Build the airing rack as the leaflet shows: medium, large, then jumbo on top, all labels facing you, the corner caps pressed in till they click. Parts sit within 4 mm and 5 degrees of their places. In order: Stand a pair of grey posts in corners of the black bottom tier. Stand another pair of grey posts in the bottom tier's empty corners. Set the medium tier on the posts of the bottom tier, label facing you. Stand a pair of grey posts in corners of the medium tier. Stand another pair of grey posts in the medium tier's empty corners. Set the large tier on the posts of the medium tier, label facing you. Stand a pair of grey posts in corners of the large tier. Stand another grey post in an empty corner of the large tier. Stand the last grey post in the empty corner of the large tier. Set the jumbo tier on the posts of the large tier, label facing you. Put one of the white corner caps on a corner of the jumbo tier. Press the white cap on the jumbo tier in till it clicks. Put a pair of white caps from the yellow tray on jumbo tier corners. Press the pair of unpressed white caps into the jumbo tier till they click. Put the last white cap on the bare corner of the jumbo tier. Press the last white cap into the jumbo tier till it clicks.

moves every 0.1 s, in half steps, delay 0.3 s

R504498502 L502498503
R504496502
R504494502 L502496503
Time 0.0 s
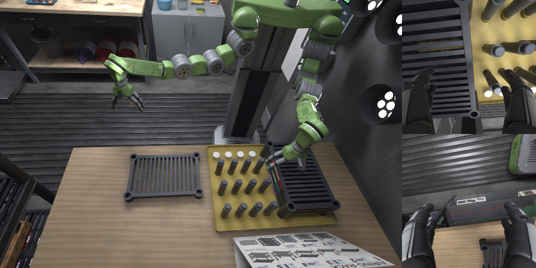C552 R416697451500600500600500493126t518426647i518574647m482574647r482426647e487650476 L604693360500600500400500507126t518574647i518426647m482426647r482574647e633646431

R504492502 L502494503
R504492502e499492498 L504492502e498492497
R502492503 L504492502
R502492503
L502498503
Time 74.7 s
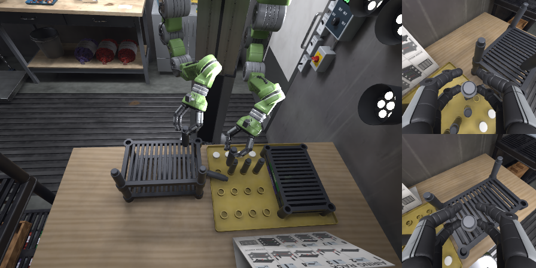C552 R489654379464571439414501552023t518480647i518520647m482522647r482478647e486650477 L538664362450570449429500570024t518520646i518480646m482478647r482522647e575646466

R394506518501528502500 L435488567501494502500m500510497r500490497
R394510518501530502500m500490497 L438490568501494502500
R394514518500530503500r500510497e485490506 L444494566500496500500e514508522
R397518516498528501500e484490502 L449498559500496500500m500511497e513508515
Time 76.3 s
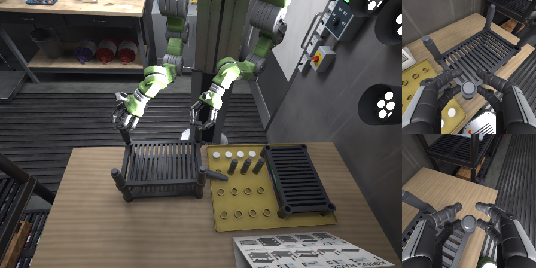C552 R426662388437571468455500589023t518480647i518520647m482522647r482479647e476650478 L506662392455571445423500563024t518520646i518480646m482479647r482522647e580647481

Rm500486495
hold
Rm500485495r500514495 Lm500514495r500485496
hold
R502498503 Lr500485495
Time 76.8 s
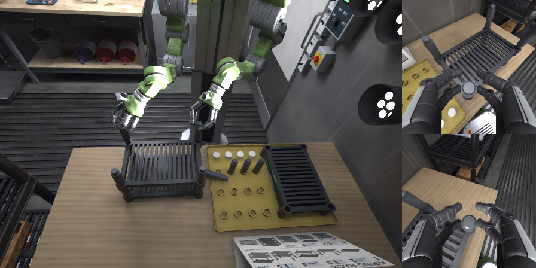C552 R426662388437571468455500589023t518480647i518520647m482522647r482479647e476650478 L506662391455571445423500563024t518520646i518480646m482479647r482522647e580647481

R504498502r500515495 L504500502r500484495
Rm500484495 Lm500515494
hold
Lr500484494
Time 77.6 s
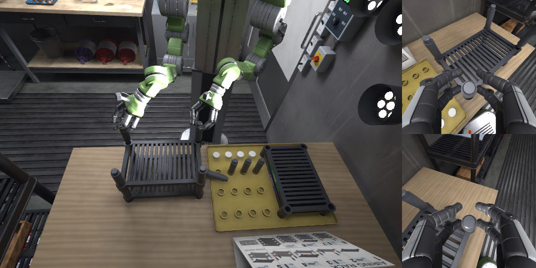C552 R426662388437571468455500589023t518480647i518520647m482521647r482479647e476650478 L507663391455571445423500563024t518520646i518480646m482479647r482522647e580647481

R500520503 L502520503
R501522502t500498500i500502500m500485494r500514495 L502522503t500502500i500498500m500514494r500485494
R501520502 L501518502
R501514502t500498500 L501512502r500486494
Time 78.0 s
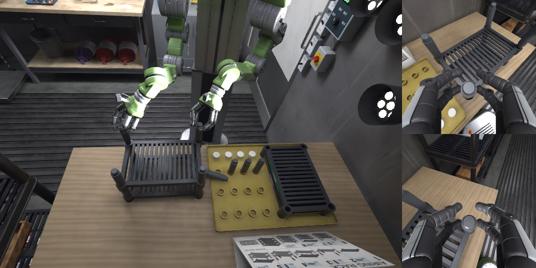C552 R426664388437571468455500589023t518480647i518520647m482521647r482479647e476651478 L507665391455571445423500563024t518520646i518480646m482479647r482521647e581647482

L501506502m500514495
Rm500486495 Lr500487495
hold
Lr500487496
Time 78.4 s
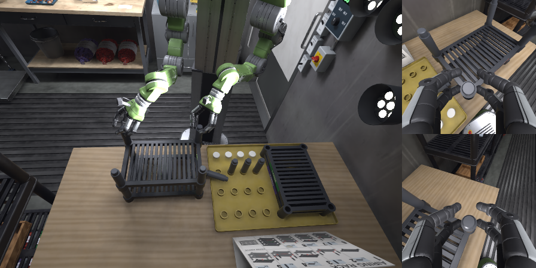C552 R426669388437571468455500589027t518479647i518521647m482521646r482478647e476652479 L507669391455571445423500563027t518522646i518479646m482478646r482521646e581648483

Rt500495500i500506500m500492496r500508496 Lt500506500i500494500m500508497r500494497
Rt500489500i500511500m500499497r500501497 Lt500511500i500488500m500501498r500501498
Rt500484500i500516500m500507498r500493498 Lt500516500i500483500m500492499r500509499
Ri500513500m500511499r500490499 Li500487500m500489499r500511499
Rm500513500r500488500 Lm500487500r500513501
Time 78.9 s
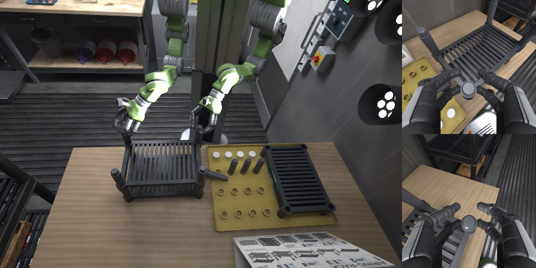C552 R426669388437571468455500589033t518475647i518524647m482522646r482478646e476652479 L507669391455571445423500563033t518525647i518476647m482478646r482522646e581648483

Rm500512502r500489502 Lm500489501r500511501
Rr500492502 Lm500492502r500507502
Lr500504501
Rm500502501
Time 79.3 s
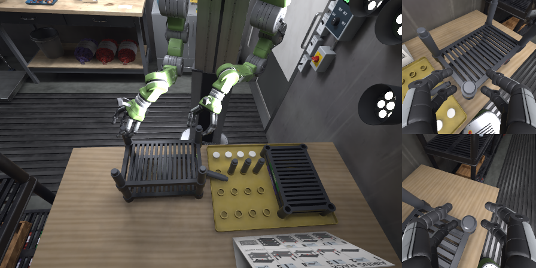C552 R426669388437571468455500589061t518462647i518538647m482533645r482468645e476652479 L507669391455571445423500563061t518539647i518462647m482467645r482533645e581648483

Rr500499500
Rr500499500
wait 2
R501488502 L500484503
R501476502 L500466503
R502456503 L501452502
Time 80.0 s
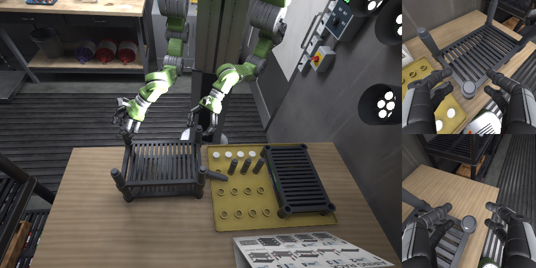C552 R426669388437571468455500589062t518461647i518539647m482539647r482462646e476652479 L507669391455571445423500563062t518539647i518461647m482461647r482539646e581648483

R501442502 L501446502
R500442497500502500500 L498456507503502498500
R499456496500504497500 L494474509510508493500
R498474494 L489484513515514487500
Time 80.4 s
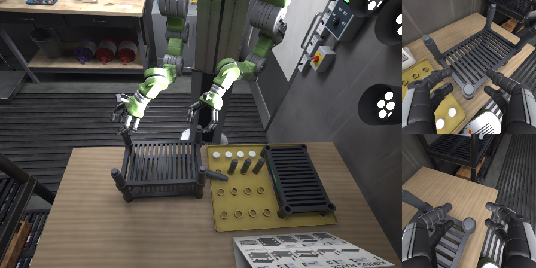C552 R426662388437571468455500589062t518461647i518539647m482539647r482461646e476651478 L507662391455571445423500563062t518539647i518461647m482461647r482539646e580647482

R499488496502502499500 L487488517519520481500e466482458
L484492519520522480500e460486452
Re500500500 L484494519519522479500e460482452
L484496522519522476500
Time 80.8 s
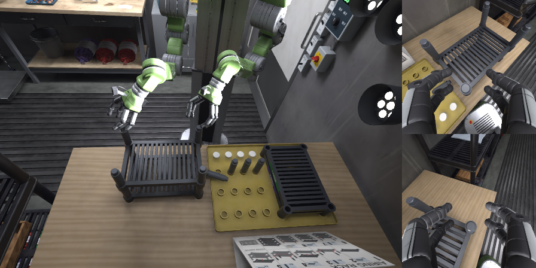C552 R426655387437572469456500590062t518461647i518539647m482539647r482461646e476647473 L505656394457578454428500569062t518539647i518461647m482461647r482539646e577643477

L487498522518522477500e460476455
L488498521516520478500e460484460
Re500502500 L489498518513518481500e466480468
L491498514509512486500e475484476
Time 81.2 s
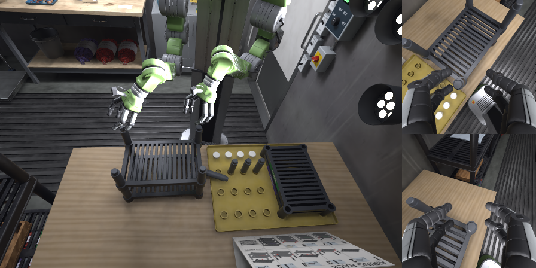C552 R426655387437572470457500590062t518461647i518539647m482539647r482461646e475646473 L502656398465590473440500580062t518539647i518461647m482461647r482539646e569639467

L497500510506508491500
L499500506504504495500
hold
L502498503
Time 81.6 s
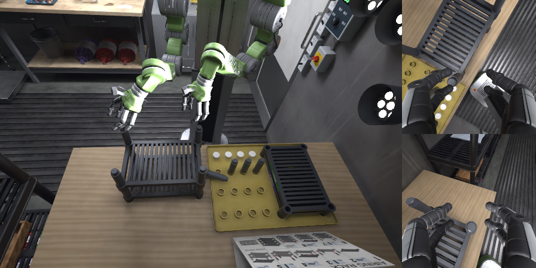C552 R426655387437572470457500590062t518461647i518539647m482539647r482461646e475647473 L500656401474595484449500586062t518539647i518461647m482461647r482539646e562635461

hold
hold
B501503506
B502509517
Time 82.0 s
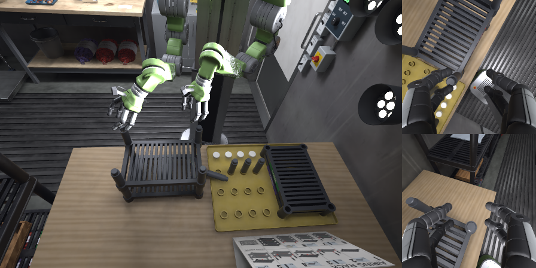C552 R426655387437572470457500590062t518461647i518539647m482539647r482461646e475647473 L500656402475596486450500587062t518539647i518461647m482461647r482539646e561634460

B503516529
B505522540
B506528551
B506533560
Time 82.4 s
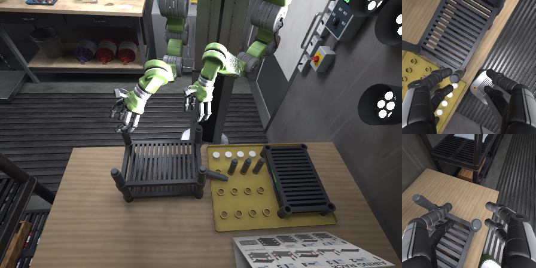C552 R430655383439572468454500589062t518461647i518539647m482539647r482461646e478647471 L504656400476596485447500585062t518539647i518461647m482461647r482539646e563634460

B506537567
B507540573
B507541576
B507542579
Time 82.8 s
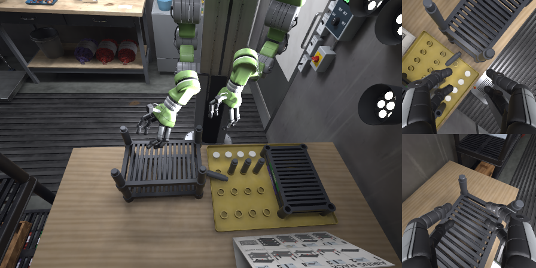C552 R464655364444572459440500580062t518461647i518539647m482539647r482461646e494647459 L534656392478596481434500576062t518539647i518461647m482461647r482539646e580634461

B507542578
B507541576
B507539571
B507535566
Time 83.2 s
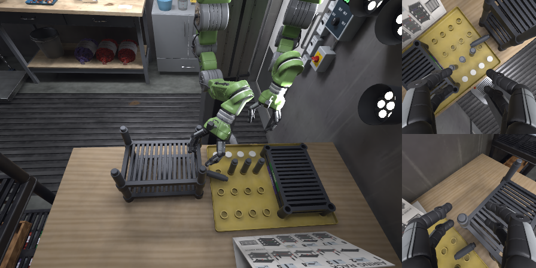C552 R515655347455572447424500564062t518461647i518539647m482539647r482461646e522647447 L577656390483596477419500559062t518539647i518461647m482461647r482539646e606634468

B506531558
B505526548
R493500500499500498500 B504520537
R493500500 B503514526
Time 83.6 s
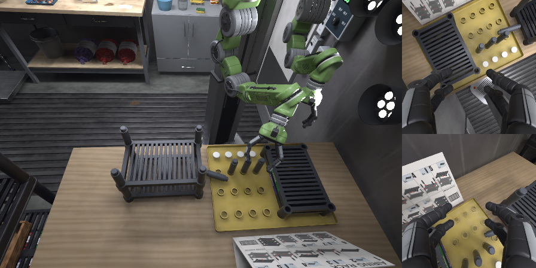C552 R565654342467572439412499547062t518461647i518539647m482539647r482461646e551647440 L616656397488596474409500541062t518539647i518461647m482461647r482539646e628634479

B501507514
hold
hold
hold
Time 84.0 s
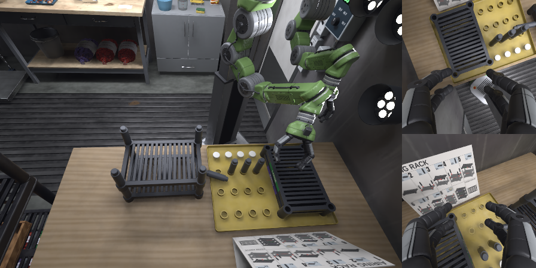C552 R589654343473572436408500538062t518461647i518539647m482539647r482461646e567647440 L634656404491596472405500531062t518539647i518461647m482461647r482539646e639634487

hold
hold
hold
hold
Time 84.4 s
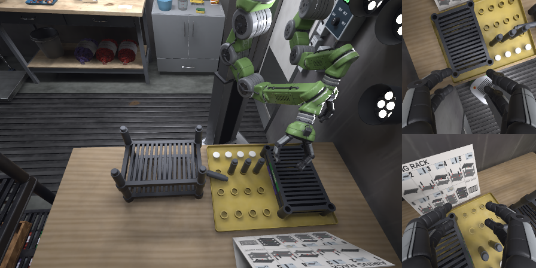C552 R588655343474572436408500538062t518461647i518539647m482539647r482461646e568647440 L632656403491596473405500531062t518539647i518461647m482461647r482539646e640634488

hold
hold
hold
R504510495502504499500 L498512497503502498500
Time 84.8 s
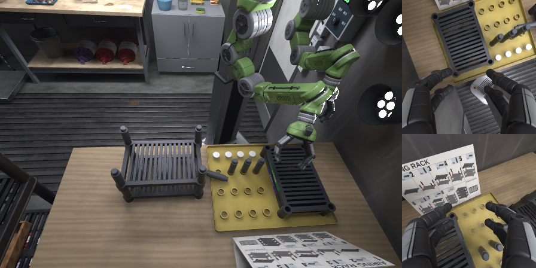C552 R589655343474572436408500538062t518461647i518539647m482539647r482461646e568647440 L633656403491596473405500531062t518539647i518461647m482461647r482539646e640634487

R511526487504508499500 L498530494508506494500
R517550475506512498500 L504556492514512492500
R524572465506514498500 L513576491519516489500
R528584460506512498500 L525588497522520486500
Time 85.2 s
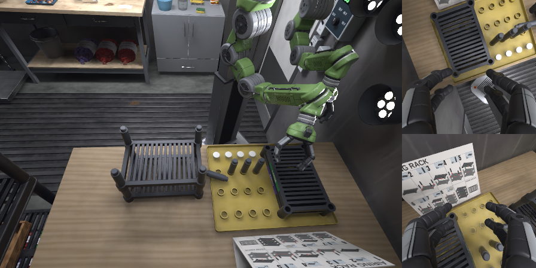C552 R589656342473573437408500540062t518461647i518539647m482539647r482461646e568647439 L633658403492596474405501532062t518539647i518461647m482461647r482539646e640634487

R528586460505510496500 L535588504524520485500
R526586458506512495500e511504482 L542586509525520487500e504526472
R528586457510516493500 L545582511525522487500
R528584454512520489500 L545580511525522487500
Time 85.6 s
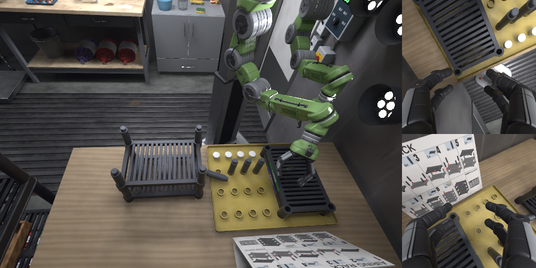C552 R594672334468576444412499548062t518461647i518539647m482539647r482461646e573648432 L637675402498599490410503544062t518539647i518461647m482461647r482539646e639637482

R530580453513522488500 L546578508522520486500
R526578461512518489500 L540574508521518487500
R520566470509514488500 L532564506518516487500
R511548485506510491500 L519546506510512490500
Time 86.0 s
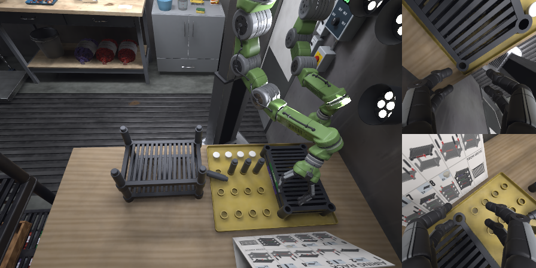C552 R599691325465581454420499559062t518461647i518539647m482539647r482461646e580646421 L647693404508599509419501558062t518539647i518461647m482461647r482539646e641642476

R505528494 L509528506505508494500
R501512502 L502514506
R501504504499500498500 L501506504
L500502503
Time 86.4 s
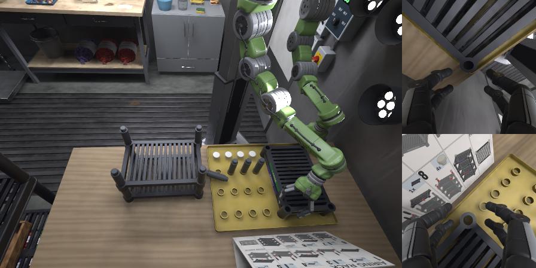C552 R603704319465586463426499567062t518461647i518539647m482539647r482461646e585640409 L653705405516597519425500566062t518539647i518461647m482461647r482539646e641645471

hold
hold
hold
hold
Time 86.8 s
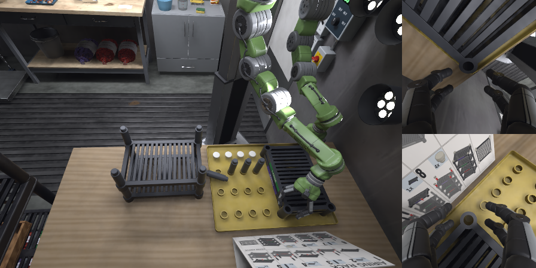C552 R603706319466586463426500568062t518461647i518539647m482539647r482461646e586640408 L653707405517597519426500567062t518539647i518461647m482461647r482539646e641646470

hold
R500498503
hold
R500504503 L501506502
R500516503 L504518502
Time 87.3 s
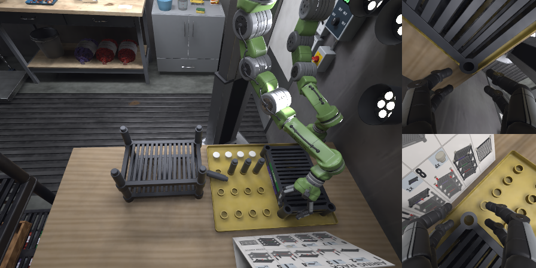C552 R604706319466586463426500567062t518461647i518539647m482539647r482461646e586640408 L653707405517597519426500567062t518539647i518461647m482461647r482539646e641646470

R502530503 L502530503
R502540503 L502540503
R500538503t500506500i500494500m500494500r500506500 L500540503t500494500i500506500m500506500r500494500
R500526503t500511500i500489500m500489500r500511500 L500528503t500489500i500511500m500511500r500489500
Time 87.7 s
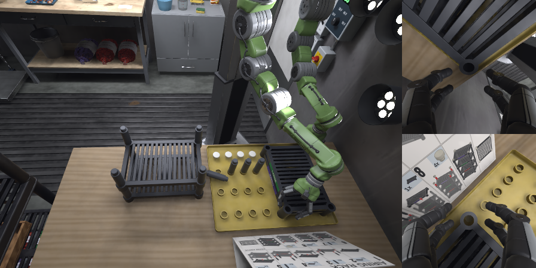C552 R603708319466586463426500567062t518461647i518539647m482539647r482461646e586640408 L654709405517597519426500567062t518539647i518461647m482461647r482539646e641647470

R500512503t500512500i500488500m500488500r500512500 L500512503t500488500i500512500m500512500r500488500
Rt500512500i500488500m500488500r500512500 L500504503t500488500i500512500m500512500r500488500
Rt500505499i500493499m500493499r500506499 Lt500496499i500506499m500507499r500494499
Rt500512496i500481494m500481494r500518494 Lt500487496i500519494m500519494r500481494
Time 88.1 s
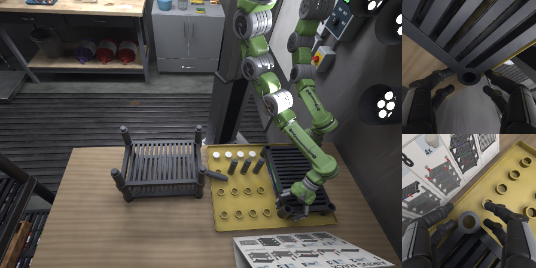C552 R604716319466586463426500567052t518466647i518534647m482535647r482466647e587640406 L654716405517596520426500567052t518534647i518465647m482465647r482534647e641649470

Rt500519492i500471487m500468487r500531487 Lt500477490i500534485m500531485r500469486
Rt500519492i500472487m500467485r500533486 Lt500472488i500539481m500534482r500467483
Rt500509496i500487494m500471488r500529488 Lt500474489i500536483m500519490r500481490
Rt500487506i500519509m500496500r500504501 Lt500474490i500536484m500512495r500488495
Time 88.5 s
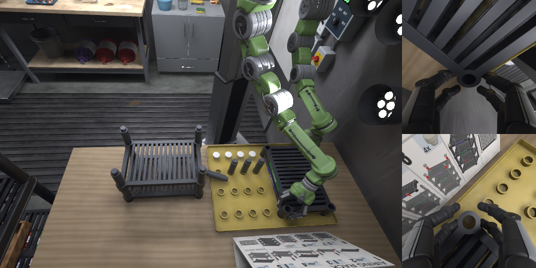C552 R604716319466586463426500567027t518478646i518521645m482526647r482474646e587640406 L654717405517597519426500567036t518526646i518473646m482479645r482521645e641649470

Lt500477492i500533487m500509497r500490497
Rm500495500r500506501 Lt500479493i500531488m500508498r500492498
Rm500493499 Lt500481494i500528490m500506498r500495498
R499498506m500492499r500508499 L501496502t500483495i500525492m500503499r500497499
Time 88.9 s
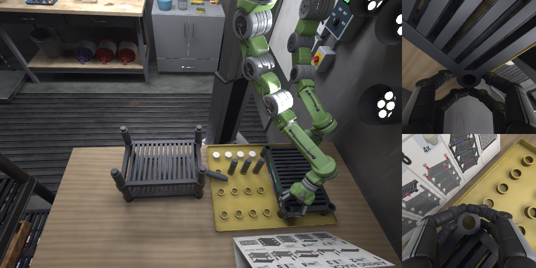C552 R604716318466586463426500567000t518489642i518505640m482525646r482474646e587640406 L654717405517597519426500567034t518525646i518474646m482495639r482506639e641649470

Rm500491499r500509498 Lt500485496i500522493m500501500r500500501
Rm500490498 Lt500487496i500520494m500498501r500502501
Rr500510497 Lt500489497i500517496m500496502r500504502
Rm500489497r500511497 Lt500491498i500514497m500494503r500506502
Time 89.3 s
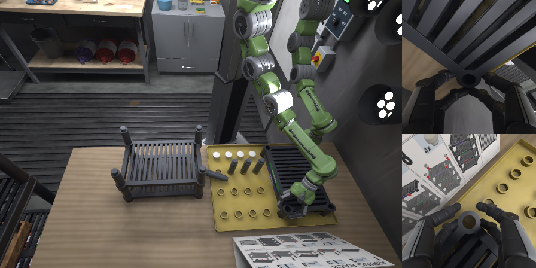C552 R604716319466586463426500567027t518478647i518521647m482526648r482474648e587641406 L654717405517597519426500567034t518525646i518474646m482494641r482506641e641649470

R500496503m500488497r500512497 L500496503t500492498i500512497m500493502r500507502
R500488503r500512497 L500488503t500493498i500511497m500494502r500506502
R497472500m500487496r500513496 L500472500497502502500i500510497m500495501r500505501
R494444492m500486496r500514496 L498446491490502507500t500492498i500511497m500498501r500502501
R491420487498502501500m500485496 L498424487487502512500t500490497i500514496m500502499r500498499e509488506
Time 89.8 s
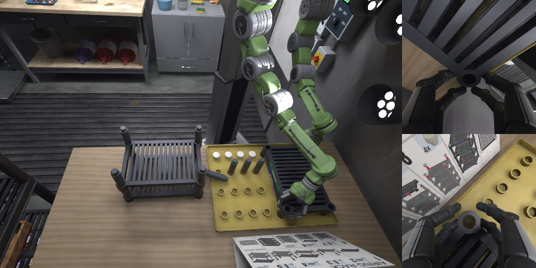C552 R604716319466587463426500567027t518478647i518521647m482526648r482474648e587641406 L654717405517597519426500567036t518525647i518474647m482487644r482513644e641649470

R488406484m500485495r500515495e501478492 L497412482483502517500t500489496i500516495m500505498r500495498e510484503
R487404482498502501500m500484495e500486490 L496408478481502519500i500517495e512478499
R480404480498506501500m500483495r500516495e499468478 L497408472483504517500t500489497e508486494
R473406480500510500500m500483495r500517494e503472483 L500410466486508515500t500488497r500498500e512464476
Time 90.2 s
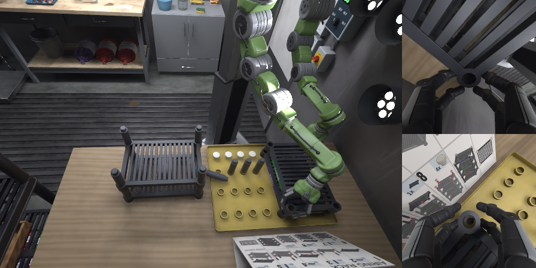C552 R603704316466586463427500568027t518478647i518521647m482526648r482474648e586639407 L653704402511599512427500568036t518525647i518474647m482485644r482515644e642648472

R461410484502514499500m500483494r500518494 L502414456492514509500i500518495m500502500r500498500
R451416487505518496500m500482494 L502416452496518505500i500517495m500501500r500499500
R444418491505522496500m500481494r500519494 L503416446498522501500t500489497i500516495m500499500r500501500
R439420495505524494500r500520493 L502420442500524500500t500491497i500514496m500497501r500503501
